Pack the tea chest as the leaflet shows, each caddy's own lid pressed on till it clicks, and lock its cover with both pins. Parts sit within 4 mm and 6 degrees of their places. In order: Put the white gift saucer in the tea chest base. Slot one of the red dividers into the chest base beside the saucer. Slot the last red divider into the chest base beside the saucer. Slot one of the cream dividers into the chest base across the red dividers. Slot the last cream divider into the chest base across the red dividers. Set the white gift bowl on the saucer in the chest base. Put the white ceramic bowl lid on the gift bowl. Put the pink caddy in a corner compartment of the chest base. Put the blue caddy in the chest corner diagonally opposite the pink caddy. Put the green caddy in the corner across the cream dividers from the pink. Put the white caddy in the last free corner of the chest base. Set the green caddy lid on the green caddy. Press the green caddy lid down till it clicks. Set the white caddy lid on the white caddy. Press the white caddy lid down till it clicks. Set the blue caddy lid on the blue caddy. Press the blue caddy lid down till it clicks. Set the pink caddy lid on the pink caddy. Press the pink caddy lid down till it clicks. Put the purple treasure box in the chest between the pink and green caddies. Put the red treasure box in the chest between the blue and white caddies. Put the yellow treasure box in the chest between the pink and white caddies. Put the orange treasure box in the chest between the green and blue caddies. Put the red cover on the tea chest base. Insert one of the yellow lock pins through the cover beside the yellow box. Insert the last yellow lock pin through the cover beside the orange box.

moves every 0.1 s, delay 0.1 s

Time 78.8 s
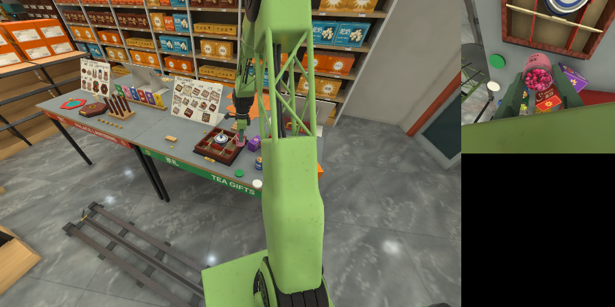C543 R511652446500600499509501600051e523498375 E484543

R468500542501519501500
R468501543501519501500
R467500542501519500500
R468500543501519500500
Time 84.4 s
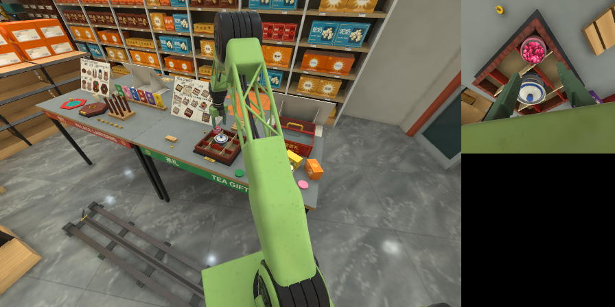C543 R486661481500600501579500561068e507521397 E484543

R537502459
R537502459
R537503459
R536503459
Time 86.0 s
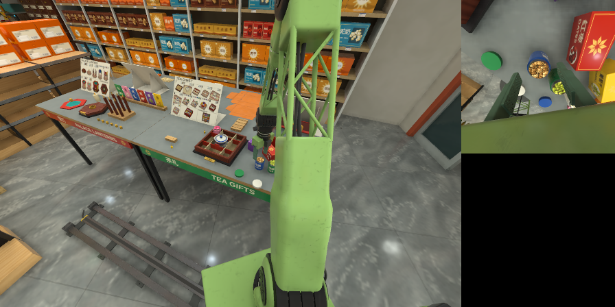C543 R542665418500600500579500561068e542495373 E484543

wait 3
R500500500
hold
hold
R500508500
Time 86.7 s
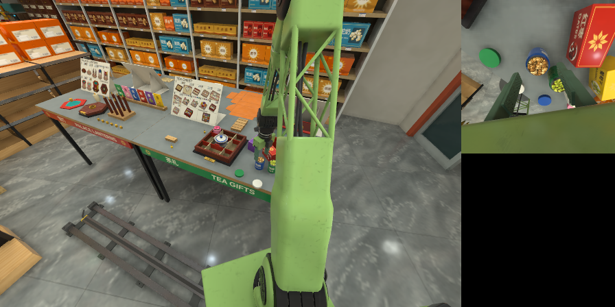C543 R542665418500600500579500561068e542495373 E484543

R499516501
R499523501
R500524500
R501519500
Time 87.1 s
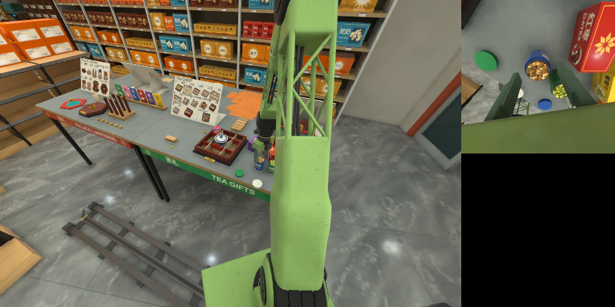C543 R542673418500600500579500561068e542501381 E484543

R500513499
R500506499
R500502500
hold
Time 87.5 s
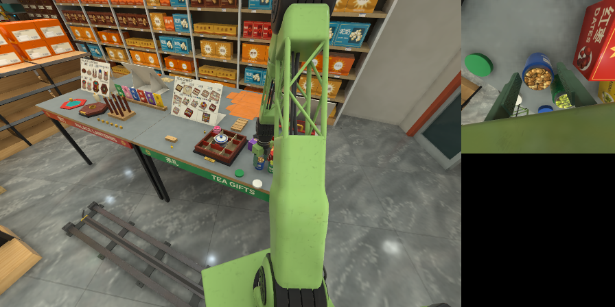C543 R542677418500600500579500561068e542503383 E484543

R500499500500500500477
R500500500
hold
hold
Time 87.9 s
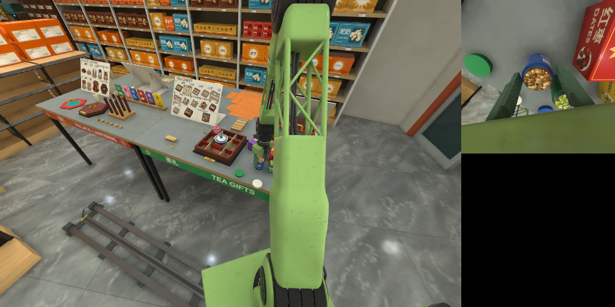C543 R542677418500600500579500561053e542503383 E484543

hold
hold
hold
hold
R500492500
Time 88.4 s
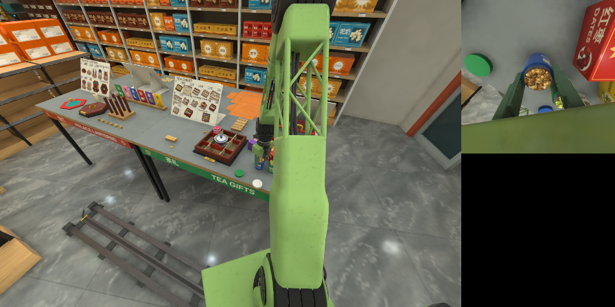C543 R542677418500600500579500561051e542503383 E484543

R499483501500502500500
R493476502500512500500
R486475505500522500500
R475480509500528500500
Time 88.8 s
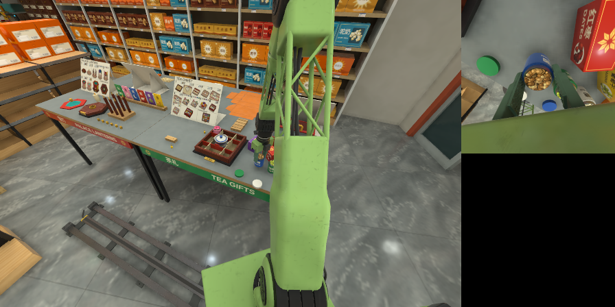C543 R539668419500600500588500547051e540498376 E484543

R465486513500529500500
R460492515500529500500
R461491515500529500500
R461491514500529500500
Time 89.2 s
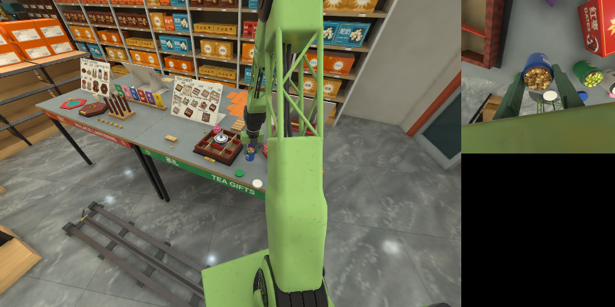C543 R524663425500600500600500506051e529496374 E484543

R460492515500529500500
R460492514500529500500
R461491514501529500500
R461491515501529501500
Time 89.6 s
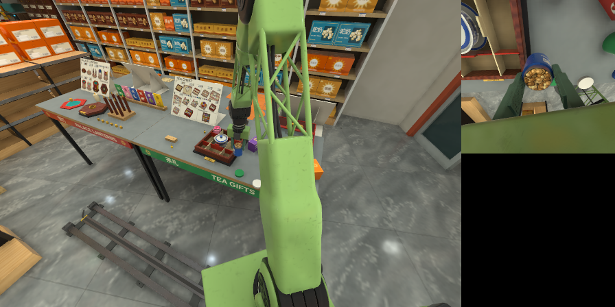C543 R505659431501600500591499459051e518497373 E484543

R463493514500529501500
R472502511500527500500
R482511506500523500500
R492514503500515500500
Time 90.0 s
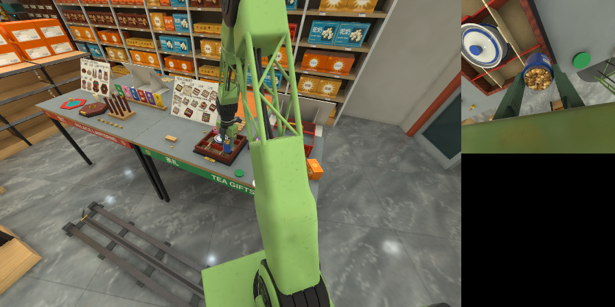C543 R495660435501600500572499431051e511500375 E484543

R498511501501508501500
R500506500
R501502500500501500500
hold
